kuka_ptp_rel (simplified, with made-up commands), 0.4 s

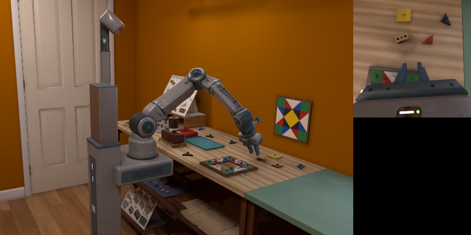R joints 1 51 -64 105 86 68 69, 521 -333 84, 49 9 -87, 18 -98 0, 28. Torso joints 472. Base. Camera -696 -1499 604, 53 82 -21, 85 -53 2

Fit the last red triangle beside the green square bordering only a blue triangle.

PTP_REL {A1 5.63, A2 8.87, A3 1.70, A4 -22.07, A5 -5.02, A6 2.35, A7 16.93}
